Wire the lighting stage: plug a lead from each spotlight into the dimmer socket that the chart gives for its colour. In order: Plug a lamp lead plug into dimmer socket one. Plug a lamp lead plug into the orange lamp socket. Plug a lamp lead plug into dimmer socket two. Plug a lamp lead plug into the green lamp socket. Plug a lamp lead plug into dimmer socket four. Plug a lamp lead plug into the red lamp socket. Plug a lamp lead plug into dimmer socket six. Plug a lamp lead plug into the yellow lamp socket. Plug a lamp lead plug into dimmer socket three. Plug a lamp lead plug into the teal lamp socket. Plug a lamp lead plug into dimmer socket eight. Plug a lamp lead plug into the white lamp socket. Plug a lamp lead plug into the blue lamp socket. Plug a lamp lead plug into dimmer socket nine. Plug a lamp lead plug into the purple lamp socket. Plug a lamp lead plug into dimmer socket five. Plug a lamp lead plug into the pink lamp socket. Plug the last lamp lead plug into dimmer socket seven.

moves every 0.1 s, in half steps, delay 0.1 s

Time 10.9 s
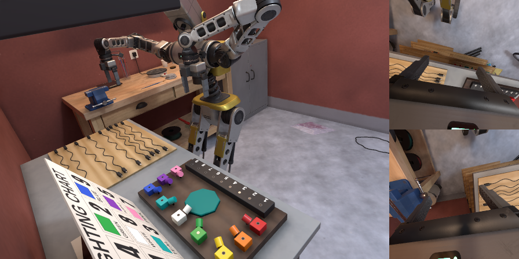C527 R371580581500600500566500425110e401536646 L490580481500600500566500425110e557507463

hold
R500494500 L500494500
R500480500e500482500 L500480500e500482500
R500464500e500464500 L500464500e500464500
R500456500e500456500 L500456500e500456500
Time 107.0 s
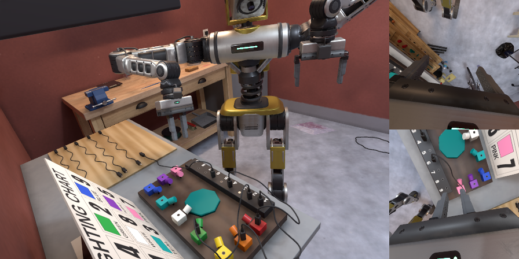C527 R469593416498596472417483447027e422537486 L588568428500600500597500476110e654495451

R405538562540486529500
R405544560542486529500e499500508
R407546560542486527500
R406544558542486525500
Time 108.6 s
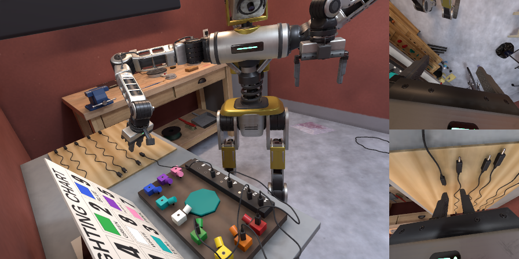C527 R422615447457583536436500423027e421542489 L588568428500600500597500476110e654495451

R514532521518512521500e516510445
R516540523518514523500e521518438
R511538515511508515500
R505532508504504506500
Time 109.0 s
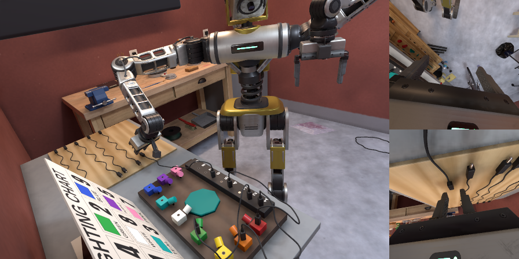C527 R425623451450571549430500429027e424545479 L588568427500600500597500476110e654495451

R500520502
R500512500
hold
hold
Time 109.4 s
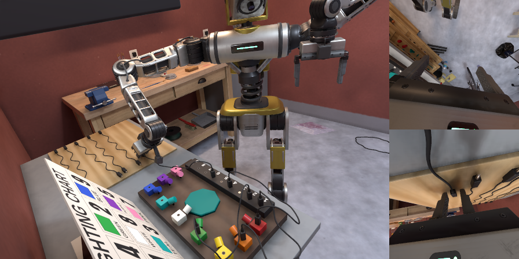C527 R425626452450571550429499429027e425547477 L588568428500600500597500476110e654495451

R500500500500500500472
hold
hold
hold
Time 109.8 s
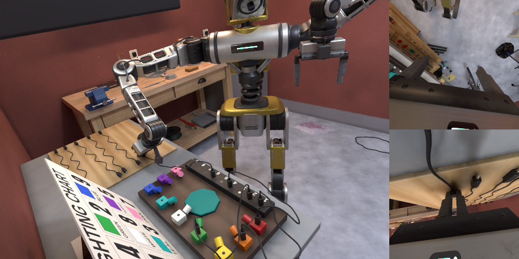C527 R425626452450571550429499429010e425547477 L588568428500600500597500476110e654495451

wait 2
R500482498
R502460494498500500500
R511432483492502499500
R518410472484504497500
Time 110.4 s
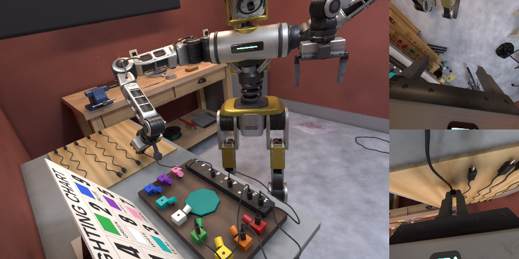C527 R426620451450572549429498429010e424545479 L588568428500600500597500476110e654495451

R525402456471506494500
R532402443461510493500
R541410432457512491500
R546422424457512489500
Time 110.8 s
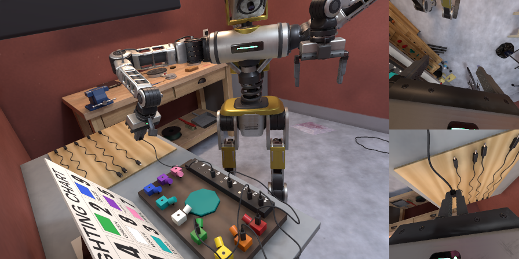C527 R432599440456584532425485436010e422538484 L588568428500600500597500476110e654495451

R551434412457512489500
R555442405457514487500e515472467
R556446403457514485500
R556448401457514485500
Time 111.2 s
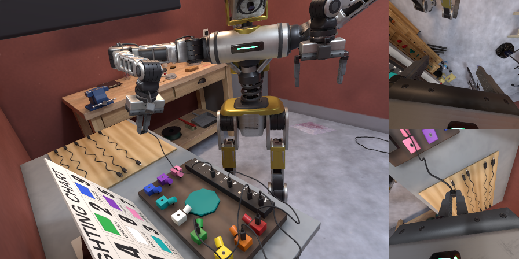C527 R443584421465593507417473451010e424532479 L588568428500600500597500476110e654495451

R558452401459514483500
R558458399458514481500
R560474397458514481500
R560490397458514479500
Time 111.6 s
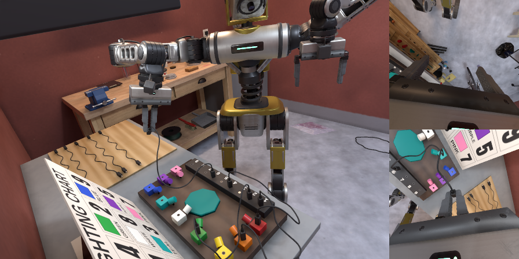C527 R455574399477595480409471469010e428528471 L588568428500600500597500476110e654495451

R562502393458514479500
R564508393460512477500e527514458
R563512391460512475500
R562514393460512475500
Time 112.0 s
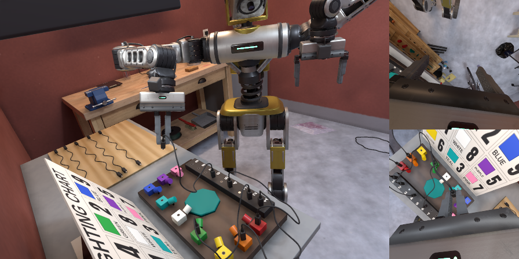C527 R469575375489588454403480487010e434531461 L588568428500600500597500476110e654495451

R558524399462510475500
R553536409466510477500
R544550424474508482500
R535560439483504487500
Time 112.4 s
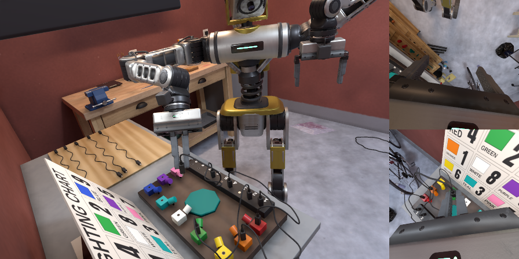C527 R482582352499574432400498499010e444540450 L588568428500600500597500476110e654495451

R528560452490502495500
R523554462
R516540473
R509526483
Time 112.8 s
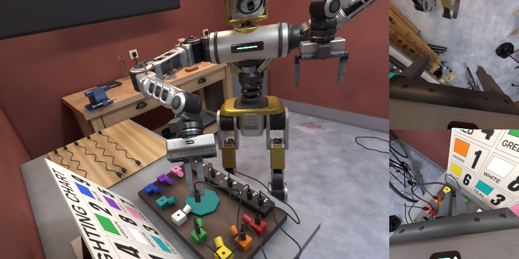C527 R488593343500571429400500500010e451547444 L588568428500600500597500476110e654495451

R504514494
hold
R500500500
hold
R502500498
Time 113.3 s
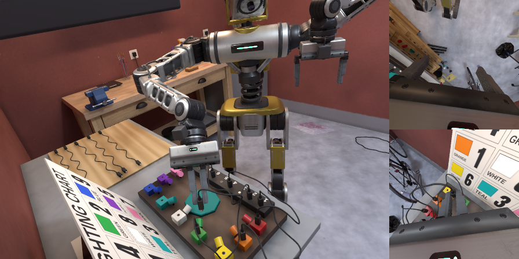C527 R488594342500571429400500500010e452548444 L588568428500600500597500476110e654495451

R509504485
R520508470
R531514457
R534518453
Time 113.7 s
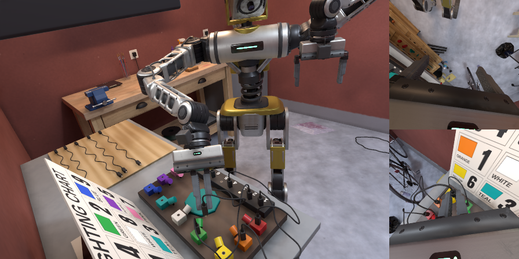C527 R491595338500571429400500499010e456549441 L588568428500600500597500476110e654495451

R527532464
R516546477
R509556485
R505556492
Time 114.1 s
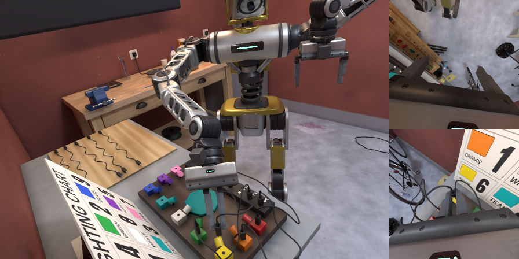C527 R496603331500571429400500500010e469553436 L588568428500600500597500476110e654495451

R504544496
R502532498
R500526500
R500522500
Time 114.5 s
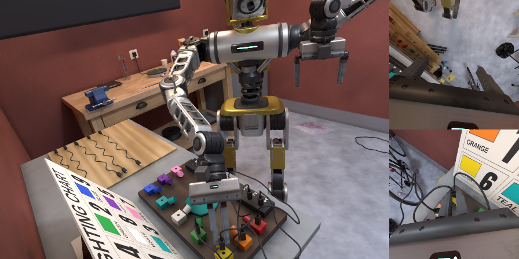C527 R497613330500571429400500500010e474558435 L588568428500600500597500476110e654495451

R500520500
R500522502
R500526500
R500528500
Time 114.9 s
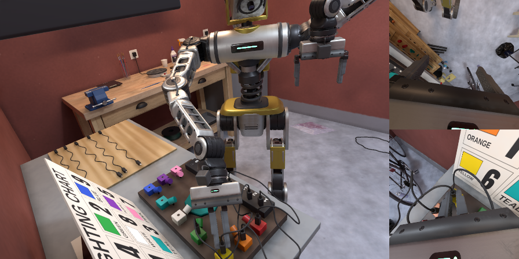C527 R497615330500570428400500500010e476560436 L588568428500600500597500476110e654495451

R500526500
hold
hold
hold
R500506500
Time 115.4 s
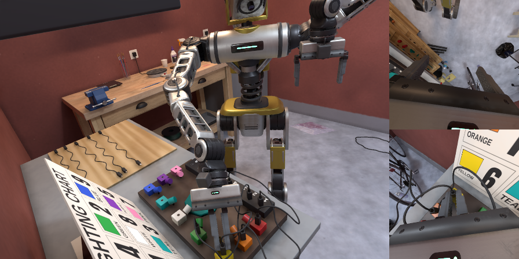C527 R497616330500570428400500500010e476561436 L588568428500600500597500476110e654495451

R500498500
R500496500
hold
hold
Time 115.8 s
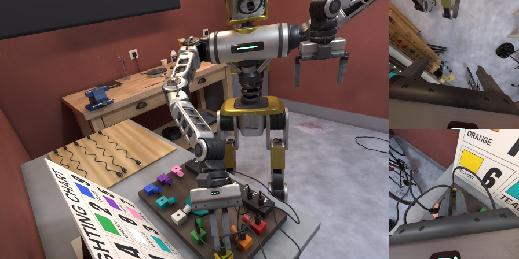C527 R497616330500571429400500500010e476560436 L588568427500600500597500476110e654495451

R500496500500500498511
hold
hold
hold
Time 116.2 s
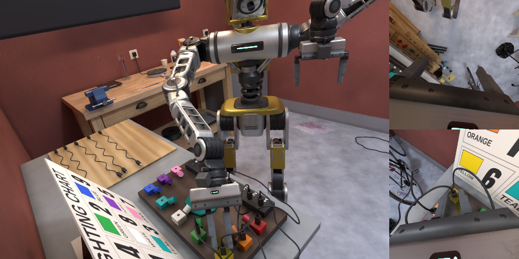C527 R497616330501571429400501499021e476560436 L588568428500600500597500476110e654495451

R500498504
R501492508
R499476514
R498456524e449468510
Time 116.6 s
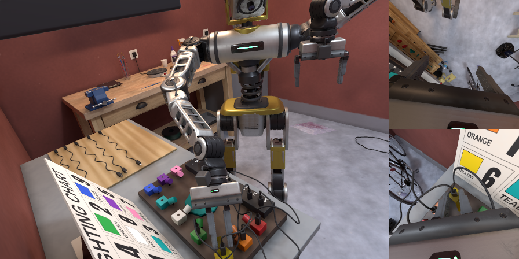C527 R497615330501571429400501500021e474559436 L588568428500600500597500476110e654495451

R495436535500502496500
R487418541503508490500
R476414548506518477500
R464424557511526463500
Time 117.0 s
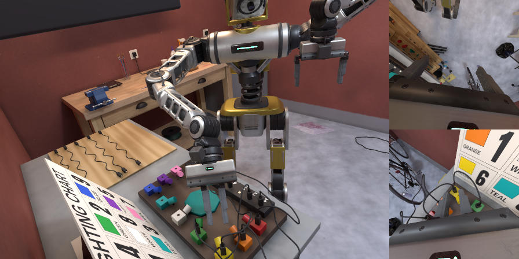C527 R495599339502571430400506504021e457550441 L588568428500600500597500476110e654495451

R451450570514534455500
R440476581516538453500
R435496588518540452506
R431506592518542452500e424506580
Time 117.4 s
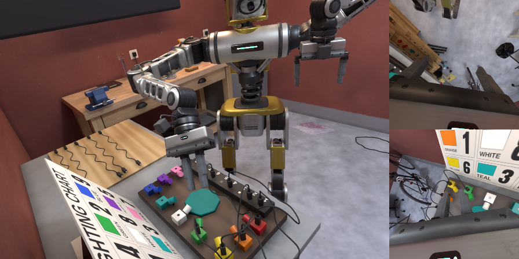C527 R486590352507575435409532527021e444548450 L588568428500600500597500476110e654495451

R431510594520542452500e431502586
R431510594520542452500
R431510594522542454500
R429510594525544456500
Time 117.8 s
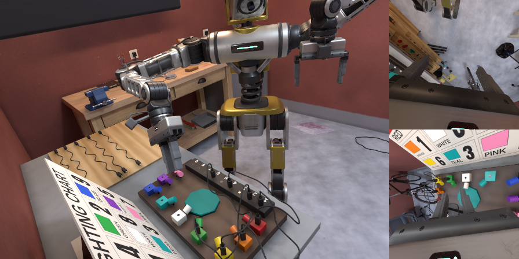C527 R471591372515580441438554557027e429549469 L588568428500600500597500476110e654495451

R429510594525544458500
R429510594525544458500
R431514592527544460500
R433520590529544460500
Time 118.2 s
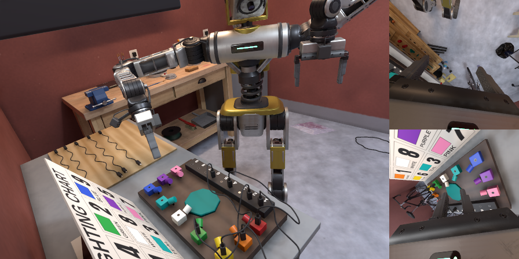C527 R456593393523583449479556580027e421548490 L588568428500600500597500476110e654495451

R435530590529546462500
R435542588529546464500
R437550583531544465500
R436552581531544465500
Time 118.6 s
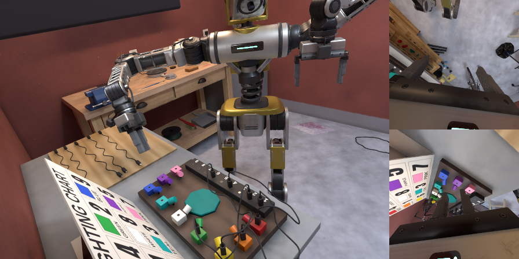C527 R442599413532584457523537590027e419545508 L588568428500600500597500476110e654495451

R440552581532542469500
R442550579528538474500
R453540564520528480500
R468528545513516489500
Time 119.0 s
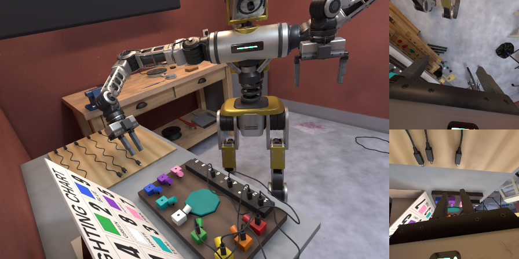C527 R427612432540585465559505580027e420542519 L588568428500600500597500476110e654495451

R482516526
R493508511502502500500
hold
hold
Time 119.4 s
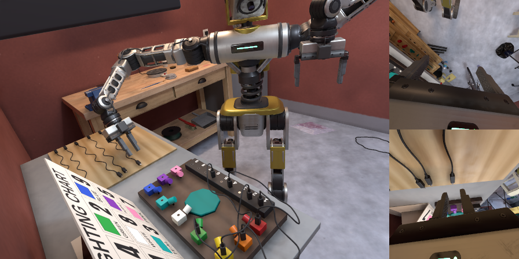C527 R424615437541585466563500577027e420542520 L588568428500600500597500476110e654495451

R500504500496504496500
R500512500491510491500
R502522500485518485500
R504528500480522480500
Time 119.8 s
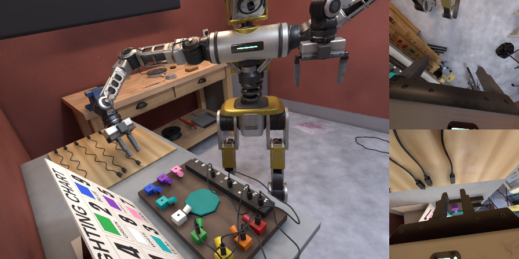C527 R424616437543582462566500575027e420541521 L588568428500600500597500476110e654495451

R500530500485520483500
R498530500491512489500
R500528500496506494500
R500524500
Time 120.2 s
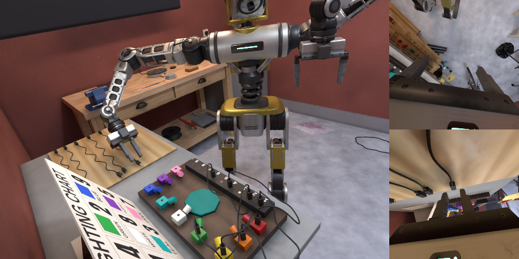C527 R424622437546572448575500566027e421542521 L588568428500600500597500476110e654495451

R500516500
R500506500500500500472
hold
hold
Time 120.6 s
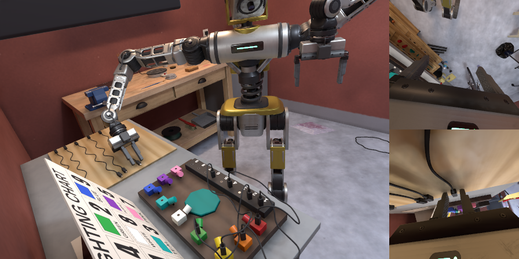C527 R424626437546571447576499565013e420543520 L588568428500600500597500476110e654495451

hold
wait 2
R502484500
R506466498498498504500
R515442493495494512500
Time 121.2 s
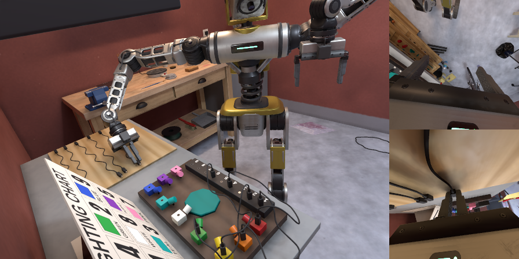C527 R425624437546571447576499565010e420543521 L588568428500600500597500476110e654495451

R531424483492488525500
R548418474491480539500e509476533
R566424467488476549500e508484519
R575444460488472553500
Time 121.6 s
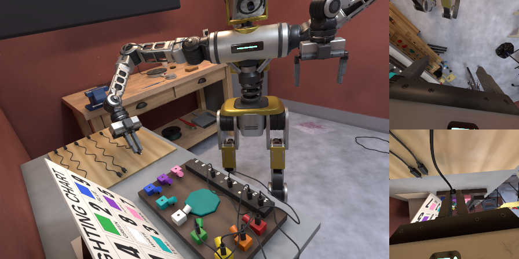C527 R431610434537576447568516571010e422537527 L588568428500600500597500476110e654495451

R583466459492472553500
R589484455494472555500
R594496450495470557500
R598500448497470556500
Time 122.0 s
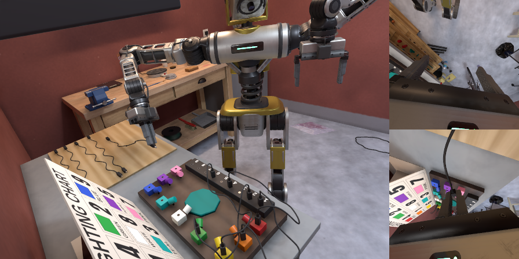C527 R449601425516584448539543581010e421540521 L588568428500600500597500476110e654495451

R600500446499470558500
R600498446501468560500e534574327
R602498446505468560500e561552314
R604500447509468559500e587530316
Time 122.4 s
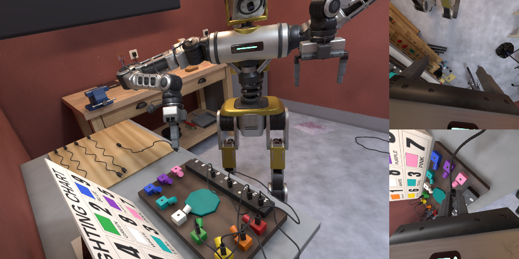C527 R474601411488585448492551585010e426559479 L588568428500600500597500476110e654495451

R606500449513468559500e611512329
R608500449515470557500e626476343
R608500449519470557500e639436360
R606500449520472553500e651414385
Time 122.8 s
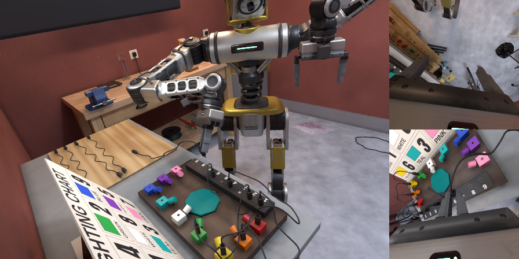C527 R497601400463579451454530583010e452554445 L588568428500600500597500476110e653495451

R604500449518476547500e662410415
R589504455513482533500e640434449
R567512458509490517500e602474476
R538518471504494506500
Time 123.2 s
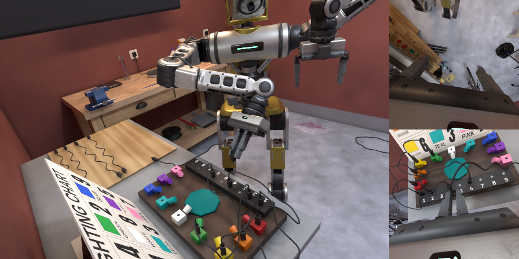C527 R515601390447571453437504578010e477542433 L588568428500600500597500476110e653495451

R513516483
R499512492
hold
hold
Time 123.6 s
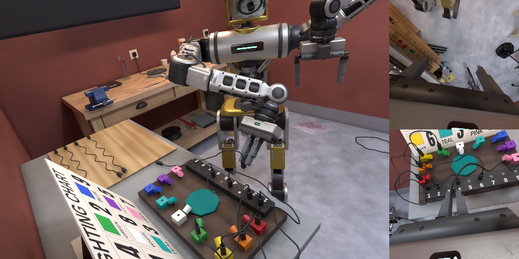C527 R520604385446570453435500576010e484542431 L588568428500600500597500476110e654495451

hold
R495502486
R488504473500502500500
R481508461
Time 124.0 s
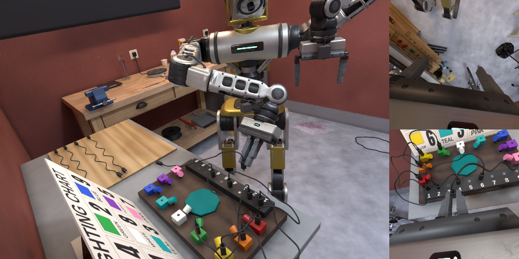C527 R519605383446570454435500576010e484543431 L588568428500600500597500476110e654495451

R480510455502500500500
R481518459
R486526471500500500500
R493528483
